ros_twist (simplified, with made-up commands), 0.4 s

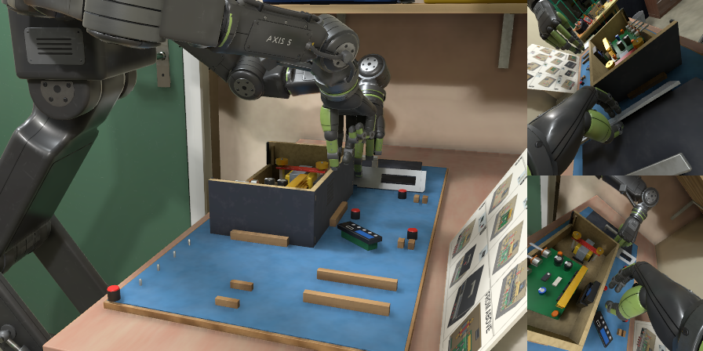R 502 -139 136, 0 0 -100, 26 96 0, 24, tips 15 28 124, 24 66 126, 7 66 125, -10 40 66, -21 39 60. L 532 115 45, 0 -4 -100, 13 99 -4, 15, tips 16 -34 123, 23 -64 125, 6 -64 124, -10 -43 57, -22 -42 52. Base. Camera 532 -1081 390, -16 94 -29, 99 16 -1

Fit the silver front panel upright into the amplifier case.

right_twist: {linear: {x: 0.000, y: 0.000, z: 0.000}, angular: {x: 0.00, y: 0.00, z: 0.00}}
right_gripper: {position: 0.024}
right_thumb: {thumb_x: 0.000, thumb_y: 0.000, thumb_z: 0.000}
right_index: {index_x: 0.000, index_y: 0.000, index_z: 0.000}
right_middle: {middle_x: 0.000, middle_y: 0.000, middle_z: 0.000}
right_ring: {ring_x: 0.000, ring_y: 0.000, ring_z: 0.000}
right_little: {little_x: 0.000, little_y: 0.000, little_z: 0.000}
left_twist: {linear: {x: -0.002, y: -0.012, z: 0.014}, angular: {x: -0.13, y: 0.03, z: 0.00}}
left_gripper: {position: 0.005}
left_thumb: {thumb_x: 0.000, thumb_y: -0.008, thumb_z: -0.002}
left_index: {index_x: 0.000, index_y: 0.007, index_z: -0.001}
left_middle: {middle_x: 0.000, middle_y: 0.006, middle_z: -0.001}
left_ring: {ring_x: 0.000, ring_y: 0.000, ring_z: -0.003}
left_little: {little_x: -0.001, little_y: 0.000, little_z: -0.003}
cmd_vel: {linear: {x: 0.000, y: 0.000}, angular: {z: 0.000}}
